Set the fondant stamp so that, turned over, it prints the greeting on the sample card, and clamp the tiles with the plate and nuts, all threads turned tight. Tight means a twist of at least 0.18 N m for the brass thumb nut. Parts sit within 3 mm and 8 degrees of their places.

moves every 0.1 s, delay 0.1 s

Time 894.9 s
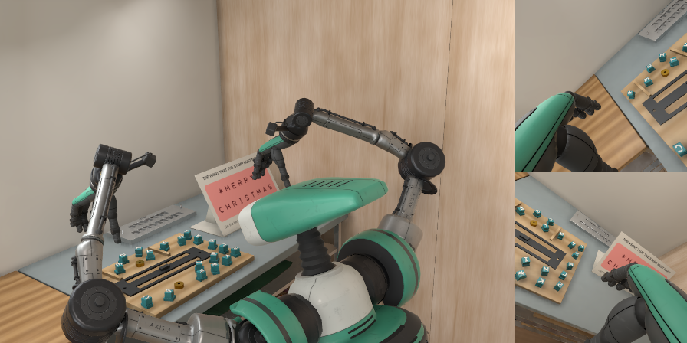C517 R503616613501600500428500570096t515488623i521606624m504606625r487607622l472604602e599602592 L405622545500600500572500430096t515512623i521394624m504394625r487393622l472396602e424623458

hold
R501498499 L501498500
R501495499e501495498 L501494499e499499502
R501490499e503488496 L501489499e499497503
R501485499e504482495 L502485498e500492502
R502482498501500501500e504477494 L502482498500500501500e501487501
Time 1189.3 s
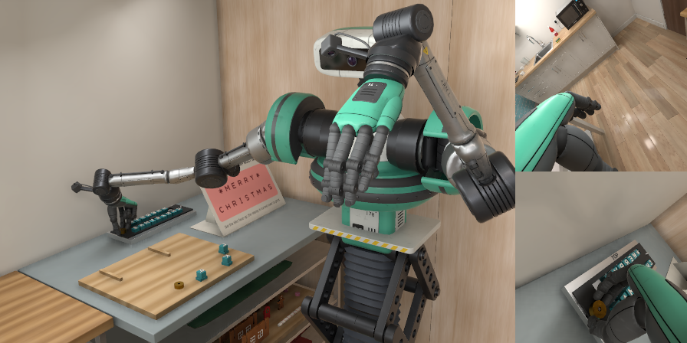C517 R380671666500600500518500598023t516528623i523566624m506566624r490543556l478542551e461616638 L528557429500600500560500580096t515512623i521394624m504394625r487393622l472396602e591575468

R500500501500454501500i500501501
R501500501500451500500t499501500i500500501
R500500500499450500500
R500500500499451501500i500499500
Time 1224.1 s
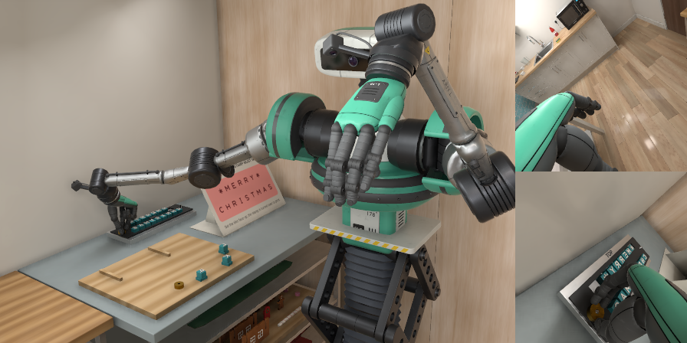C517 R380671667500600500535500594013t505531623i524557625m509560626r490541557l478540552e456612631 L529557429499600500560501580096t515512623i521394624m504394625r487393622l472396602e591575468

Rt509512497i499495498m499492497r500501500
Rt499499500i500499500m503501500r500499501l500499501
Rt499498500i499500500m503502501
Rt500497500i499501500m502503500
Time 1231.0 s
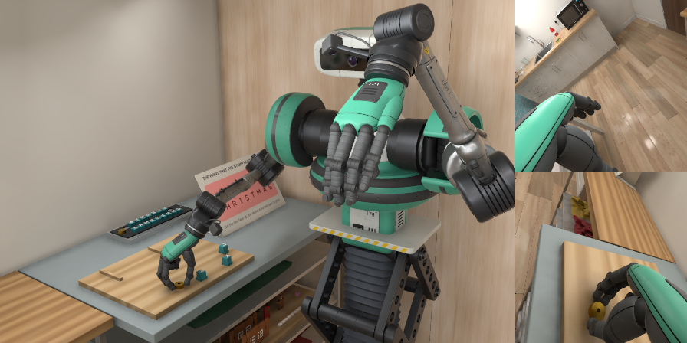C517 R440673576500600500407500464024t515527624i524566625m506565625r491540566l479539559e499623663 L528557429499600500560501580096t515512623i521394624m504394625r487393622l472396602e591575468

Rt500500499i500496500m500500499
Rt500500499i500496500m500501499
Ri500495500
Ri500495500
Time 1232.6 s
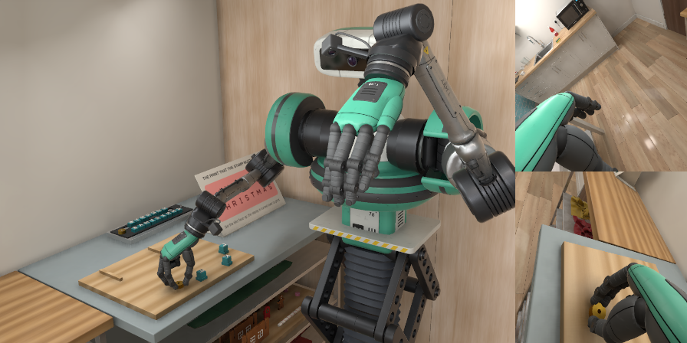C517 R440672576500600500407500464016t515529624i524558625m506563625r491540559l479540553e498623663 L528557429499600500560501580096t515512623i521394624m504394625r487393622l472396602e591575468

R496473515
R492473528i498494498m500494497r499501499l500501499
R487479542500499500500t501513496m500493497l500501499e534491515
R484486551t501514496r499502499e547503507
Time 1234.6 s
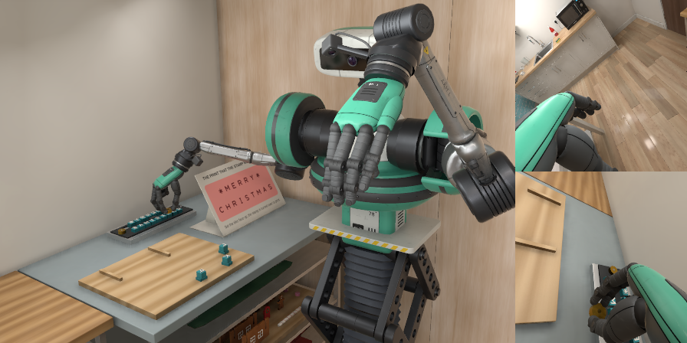C517 R418657676500600499409500458016t515529624i524557626m507563625r490543556l478542551e519620668 L528557429499600500560501580096t515512623i521394624m504394625r487393622l472396602e591575468

R501502560501499500500
R502503559e477492503
R503504556e473492501
R502505552
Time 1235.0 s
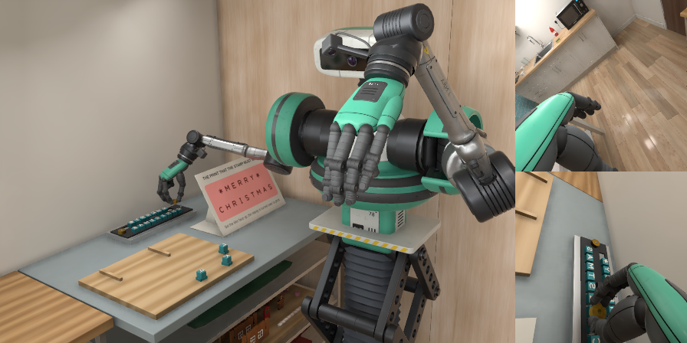C517 R419658700500600499410500457016t515529624i524557626m507563625r490543556l478542551e511616670 L528557429499600500560501580096t515512623i521394624m504394625r487393622l472396602e591575468

R502505545501499500500
R502507538
R502508529
R501509521
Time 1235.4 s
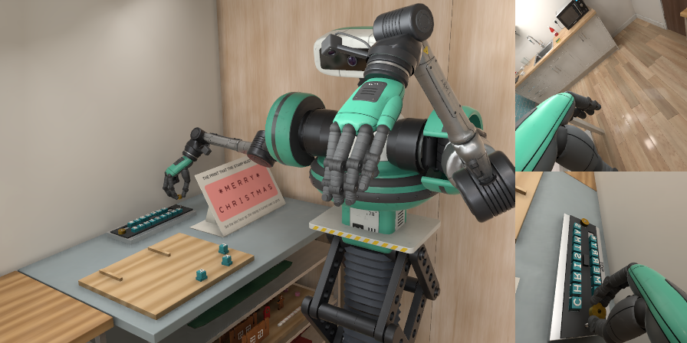C517 R420660715500600499410499456016t515529624i524557626m507563625r490543556l478542551e499610672 L528557429499600500560501580096t515512623i521394624m504394625r487393622l472396602e591575468

R501511512
R500510506
R500507502
R500502501
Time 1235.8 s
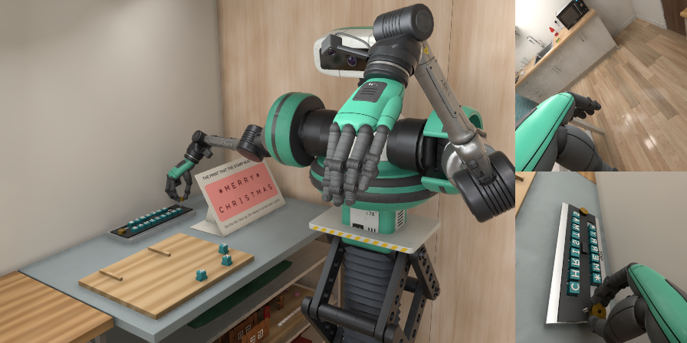C517 R421665721500600499410500456016t515529624i524557626m507563625r490543556l478542551e491605671 L528557429499600500560501580096t515512623i521394624m504394625r487393622l472396602e591575468

hold
hold
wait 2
Re503495503
hold
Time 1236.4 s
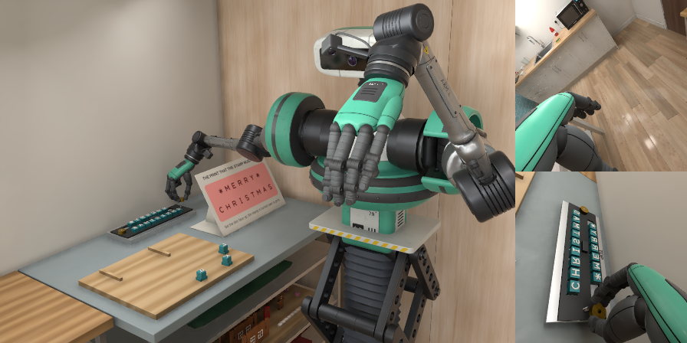C517 R421665722500600500410500457016t515529624i524557626m507563625r490543556l478542551e491605671 L528557429499600500560501580096t515512623i521394624m504394625r487393622l472396602e591575468

R501499501e504490505
Re503490505
hold
Re501494502
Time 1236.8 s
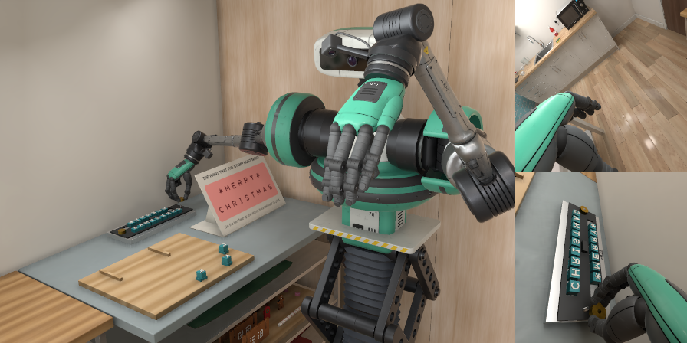C517 R421665722500600500410500456016t515529624i524557626m507563625r490543556l478542551e492601673 L528557429499600500560501580096t515512623i521394624m504394625r487393622l472396602e591575468

hold
hold
hold
R502502497
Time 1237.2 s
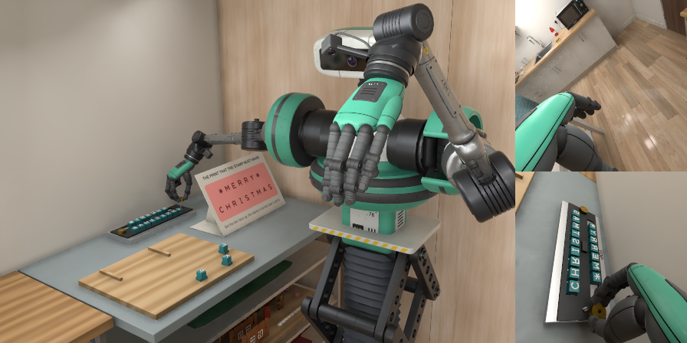C517 R421665722500600500410500456016t515529624i524557626m507563625r490543556l478542551e492600673 L528557429499600500560501580096t515512623i521394624m504394625r487393622l472396602e591575468

R503504493500499501500
R503505491
R502505493e512509500
R500507496e502509497
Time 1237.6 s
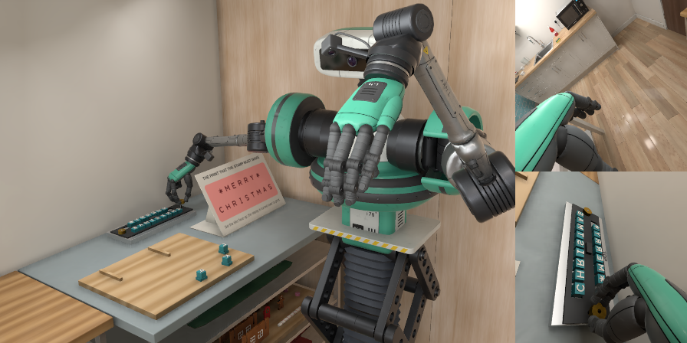C517 R421667719500600500410500456016t515529624i524557626m507563625r490543556l478542551e497601674 L528557429500600500560501580096t515512623i521394624m504394625r487393622l472396602e591575468

R498508499e494507495
R498508500e493505495
R499507500e495504496
Re498503497
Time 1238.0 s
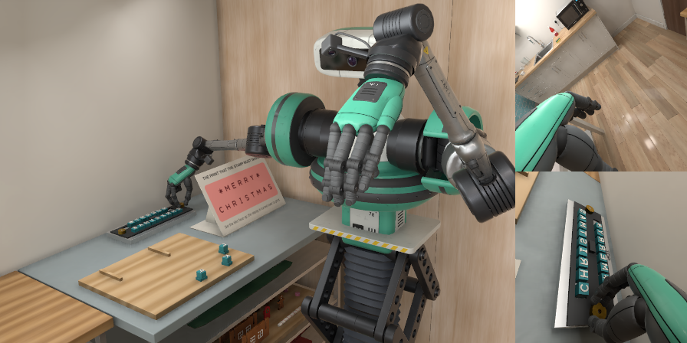C517 R421670719499600500410499456015t515529624i524557626m507563625r490543556l478542551e496604673 L528557429500600500560501580096t515512623i521394624m504394625r487393622l472396602e591575468

hold
hold
hold
R500502500
R500503500
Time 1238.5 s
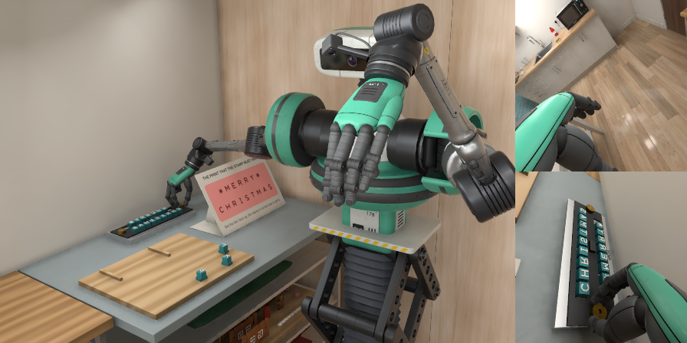C517 R421670719499600500410499456015t515529624i524556625m506563625r490543556l478542551e496605672 L528557429499600500560501580096t515512623i521394624m504394625r487393622l472396602e591575468

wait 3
R500504500
hold
R500504500
Rt503515496i498495498
hold
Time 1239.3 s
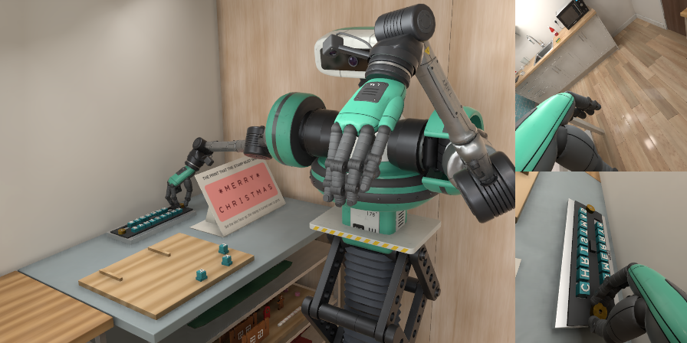C517 R421671718499600500410499456015t515529624i524556625m506562625r490543556l478542551e495605672 L528557429499600500560501580096t515512623i521394624m504394625r487393622l472396602e591575468

hold
R499503502500515499500t503517495i499494498m499492497e524512502
R499502503500530499500e541524502
R500502503500539500500t502518495e546530497
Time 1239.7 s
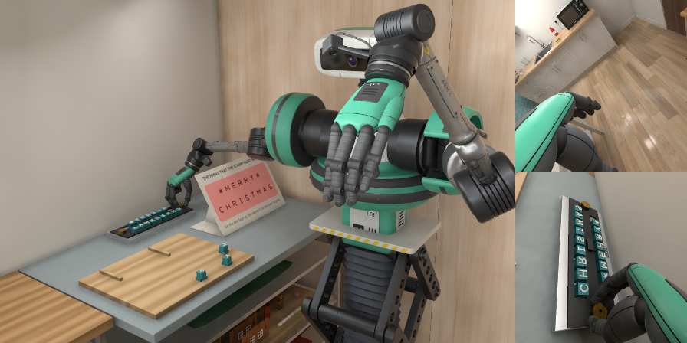C517 R421671719500600500406500467015t516529624i524557625m506562624r490543556l478542551e497606673 L528557429499600500560501580096t515512623i521394624m504394625r487393622l472396602e591575468

R500502502500540500500t501517495i498493497e537527492
R500502502500540500500e529523491
R501502502500539500500
R501502502501539500500
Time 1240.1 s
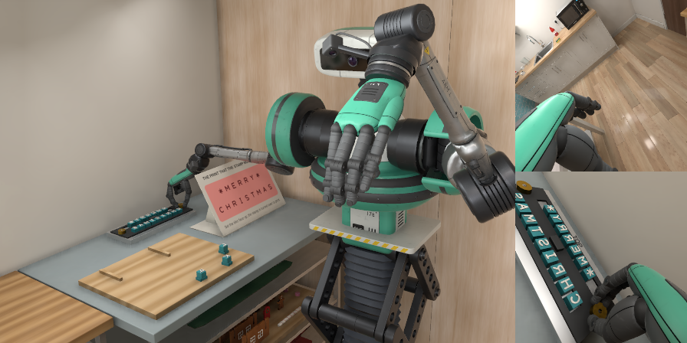C517 R420670719500600499401500513015t516530624i524558625m506562625r490543556l478542551e512617670 L528557429499600500560501580096t515512623i521394624m504394625r487393622l472396602e591575468

R502502501501539500500
R502502501500540500500
R502502501500540500500t499515495i498491497
R502502501500540499500
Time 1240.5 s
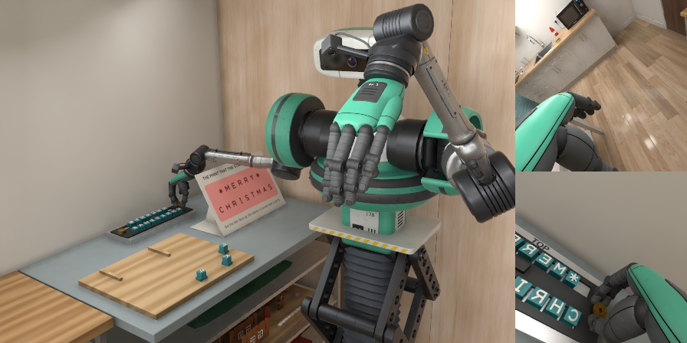C517 R420670719499600500426499567015t516531624i524558625m506563625r490543556l478542551e517620668 L528557429500600500560501580096t515512623i521394624m504394625r487393622l472396602e591575468

R503502501500540499500
R503502501500540499500
R504502500500537499500t500511497i499493498m500492497
R504502500500525499500t500504499i500497499m500497499
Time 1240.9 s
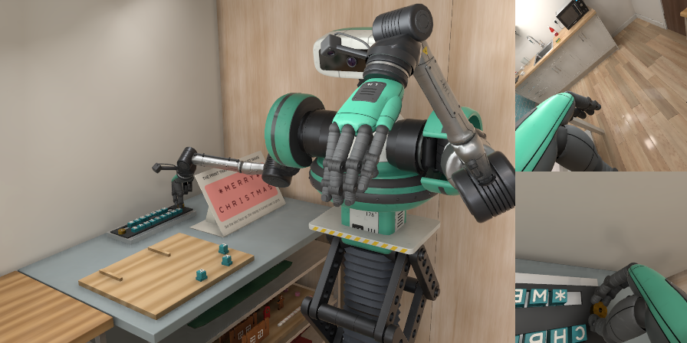C517 R420670720498600500471499596015t515531624i524559626m506564625r490543556l478542551e510625665 L528557429500600500560501580096t515512623i521394624m504394625r487393622l472396602e591575468

Rt500499500i499500500m499500500
Rt500498500i499501500m500501500
Rt500498500i499502500m500501500
Rt500498500i500501499m500502500
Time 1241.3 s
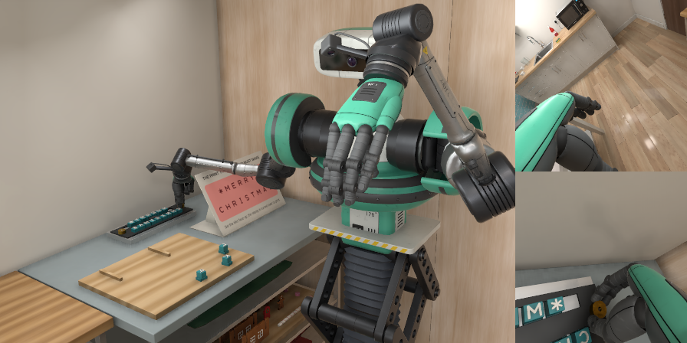C517 R420671720499600500485499599020t516529624i524562626m506566625r490543556l478542551e505625663 L528557429500600500560501580096t515512623i521394624m504394625r487393622l472396602e591575468

Rt500495500i499505499m500504500r500499501l500499501
Rt499497500i499508499m500504499r500497503
Ri499508500m501503500r500498506l500499504
Rt500499500i500507499m501502500r500499504
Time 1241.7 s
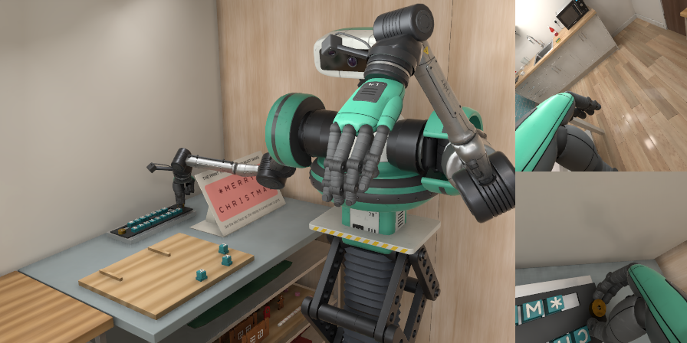C517 R421671719499600500486499599028t515526624i523568625m506570625r490540558l478541552e505625663 L528557429499600500560501580096t515512623i521394624m504394625r487393622l472396602e591575468

Rt500499501i500504500m500499501r500500503l501499506
Rt500500501m500499500r500500505l501499505
Rt500505499i500497500m500498499r500500504
Rt500510498i500493500m500496499r500501499l500500499
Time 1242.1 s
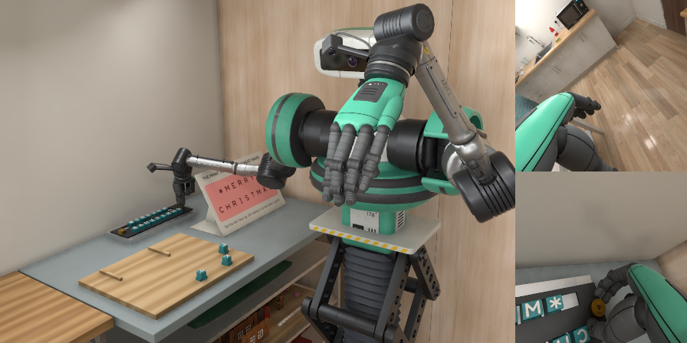C517 R421671719499600500486500599030t515526624i523573625m506570625r490540564l479539558e505625663 L528557429499600500560501580096t515512623i521394624m504394625r487393622l472396602e591575468

Rt500498500i500497500m500499500r500500501l500500501
Rm500501501
Rt500493501i501501501r500500502e500495504
Re503486511
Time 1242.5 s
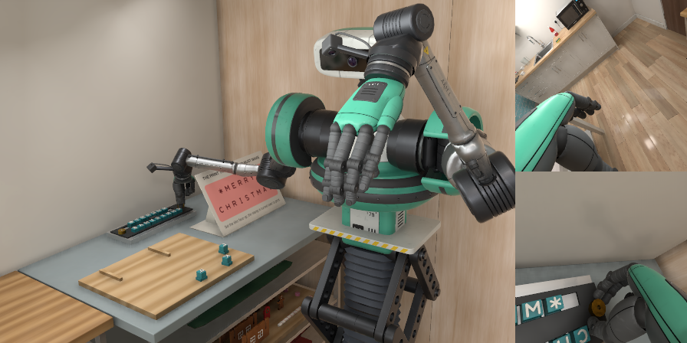C517 R421671720499600500486500599027t515527624i523569625m506568625r490540566l478539560e505625663 L528557429499600500560501580096t515512623i521394624m504394625r487393622l472396602e591575468

Re504478517
Rt500499500e504475518
R499500501t500501500i500501500e502473517
Re500471516
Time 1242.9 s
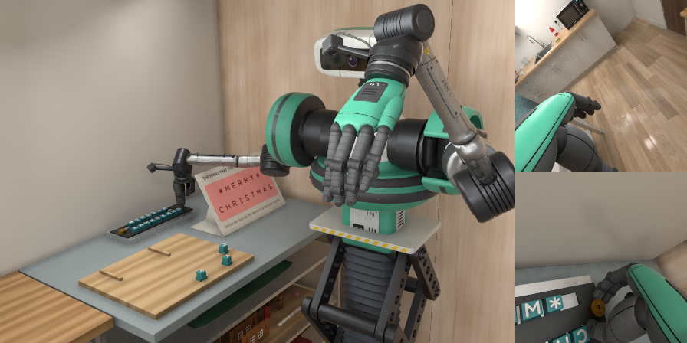C517 R421671719499600501486499599030t515524624i524568626m506569626r490540566l478539560e507618669 L528557429499600500560501580096t515512623i521394624m504394625r487393622l472396602e591575468

Re499471514
R500500500
hold
hold
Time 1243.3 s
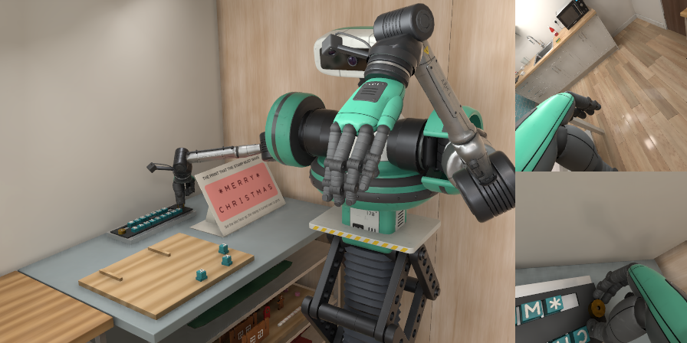C517 R421671719499600500485500599029t515525624i524569625m506569626r490540566l478539560e507608674 L528557429499600500560501580096t515512623i521394624m504394625r487393622l472396602e591575468

R499501501500483500500i499501500e512510498
R498501501500466500500e522522493
R499501501500457500500e525529488
R499501500500456500500e518529485
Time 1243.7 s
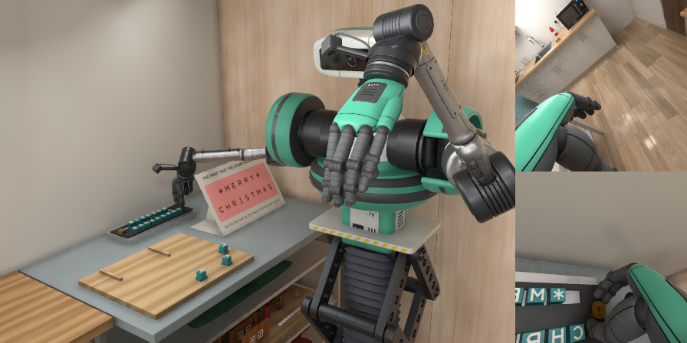C517 R420671720500600500458500591029t515525624i523570625m506569625r490540566l478539560e512612673 L528557429500600500560500580096t515512623i521394624m504394625r487393622l472396602e591575468

R500502500500456500500i501500500e511522488
R500502500500456501500
R500502499500456501500
R501501500500456500500e491492504
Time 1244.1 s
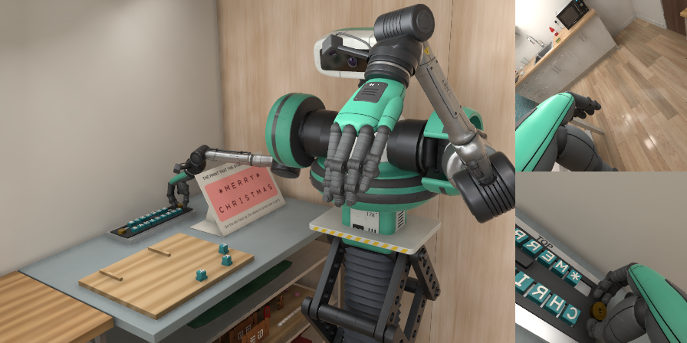C517 R420671719500600500414500551029t516525624i524570625m506569625r490540566l478539560e516619669 L528557429499600500560500580096t515512623i521394624m504394625r487393622l472396602e591575468

R501501501500456500500t499499500
R500502500499456501500t499502500i500497500m500497500
R500502500499457500500t499504500i500495500m500495500
R501501499500459500500i500501500m500495500
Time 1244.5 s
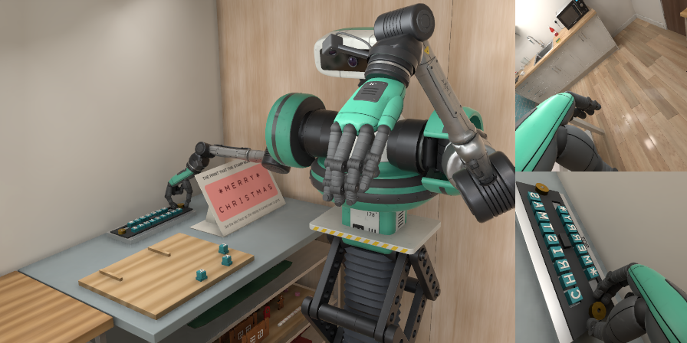C517 R420671719500600500400500493027t516526624i524568625m506567625r490540566l478539560e510616671 L528557429499600500560501580096t515512623i521394624m504394625r487393622l472396602e591575468

R500501499500473500500t499499500m500495500
Ri500503500m500495500
R500501501500499500500t498498500m500495500
Rt498500500m500499500
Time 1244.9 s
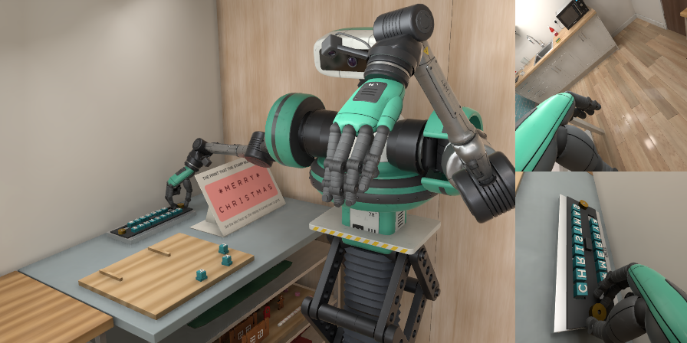C517 R420671719500600500407500463024t517526624i524570625m506561626r490540566l478539560e497610671 L528557429499600500560500580096t515512623i521394624m504394625r487393622l472396602e591575468

R501501501500501500500t499507499i499497500m500498499l501500499
R501502501500504499500t500514497i499494499m500495497r500500497l501500497
R500502501500518499500t500518495i499492498m500492496
R500502501500533500500t500516495r500500497l501500497
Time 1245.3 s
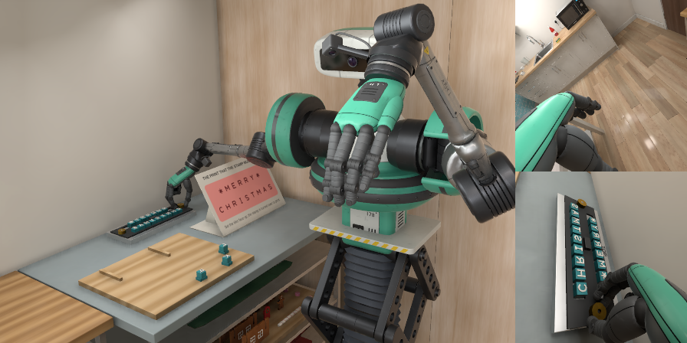C517 R420671719500600500406500466020t517528624i523565625m507562625r490540564l479539558e498611671 L528557429499600500560501580096t515512623i521394624m504394625r487393622l472396602e591575468

R500502501500541500500t500516496i500496499m499490496r500500497l501500497
R499502500500543500500t500515496m499489496e533516495
R499502501500544500500m499489496r500500497l500500498e523517491
R499502501500544500500r500501497l500500498
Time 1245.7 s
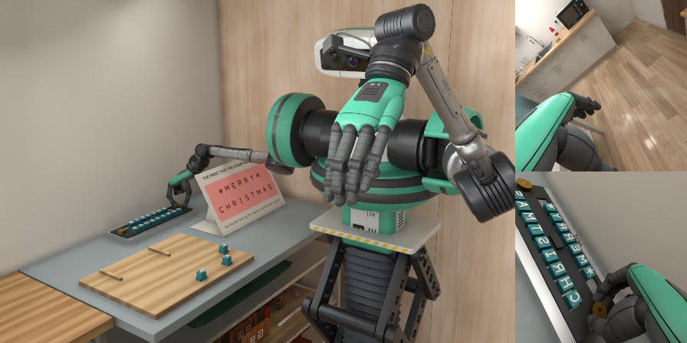C517 R420671719500600500402500520017t517530624i523561624m507562625r490540561l479539555e512617670 L528557429499600500560501580096t515512623i521394624m504394625r487393622l472396602e591575468

R499503501500544500500
R500503501500544500500r500501498l500501498
R500503501500545500500
R500503501500545499500
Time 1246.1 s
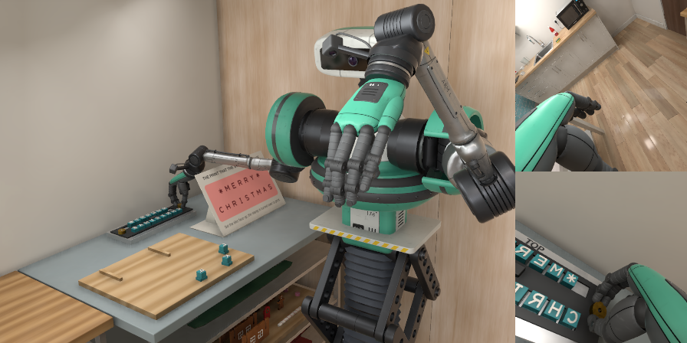C517 R420671720499600500430500572017t517530624i523561624m507562625r490541558l479540552e515622667 L528557429499600500560501580096t515512623i521394624m504394625r487393622l472396602e591575468

R501503501500544499500t501514496r500501499l500501499
R501502500500541499500t501511497m499492498
R501502500500527499500t500504499i500499500m500497499
R501502500500509499500t499499500i500501500m500501500r500499501l500499501
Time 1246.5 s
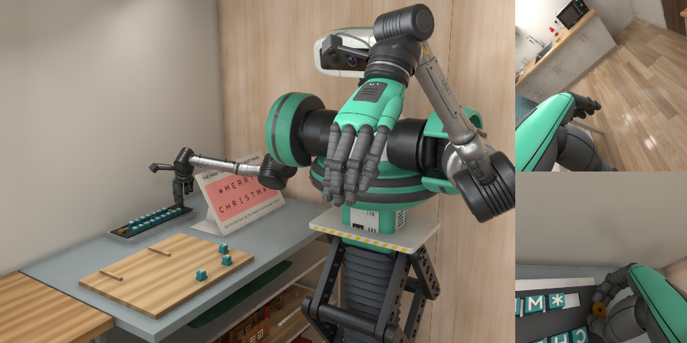C517 R420671720499600500480500598017t517530624i523562624m506562625r490542557l478541551e506626663 L528557429499600500560501580096t515512623i521394624m504394625r487393622l472396602e591575468

R501502500500486500500t500498500
R501502500500469500500t500498500i500502500m500502500
R501501499500459500500t499497500i500503500m500503500
R500501500500456500500t498496500i500503500m500504500
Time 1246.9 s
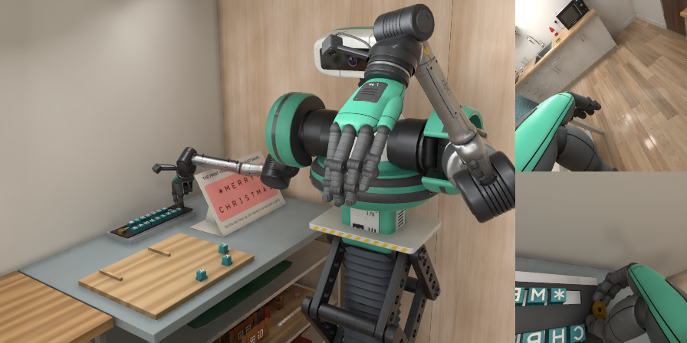C517 R420671720500600500458500591020t519528624i523564624m506564625r490541558l478540552e508626663 L528557429499600500560501580096t515512623i521394624m504394625r487393622l472396602e591575468

R500501500500456501500t498496500i500502500
R500501500500457501500m501502501
R501501500500457501500t498497500i500498500
R501501500500456501500
